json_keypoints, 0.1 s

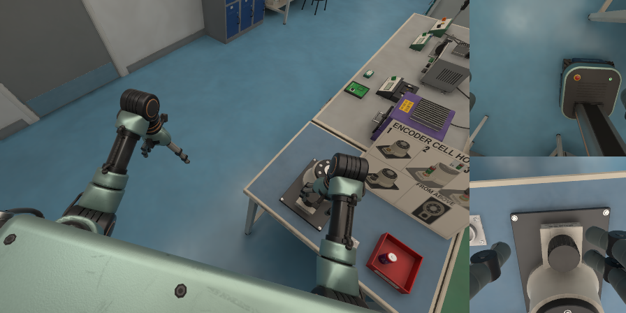R 441 -191 983, -1 0 -100, 49 87 0, 66, tips 0 -42 145, 12 41 147, -12 41 147. L 459 346 1060, 0 0 -100, 0 -100 0, 126, tips 0 75 145, 12 -74 147, -12 -74 147. Base. Camera 122 18 1664, 54 13 -83, 24 -97 0
{"right": {"points": [441.9, -190.9, 1102.6, 420.0, -228.3, 982.8, 461.7, -153.6, 982.4], "thumb": [0.0, -42.0, 145.4], "index": [11.5, 40.6, 146.5], "middle": [-11.5, 40.6, 146.6]}, "left": {"points": [458.3, 346.2, 1179.8, 458.7, 272.6, 1060.1, 458.7, 418.7, 1059.5], "thumb": [0.0, 75.2, 145.4], "index": [11.5, -74.1, 146.5], "middle": [-11.5, -74.1, 146.5]}, "base": [0.0, 0.0, 0.000]}

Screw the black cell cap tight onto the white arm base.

{"done": true}
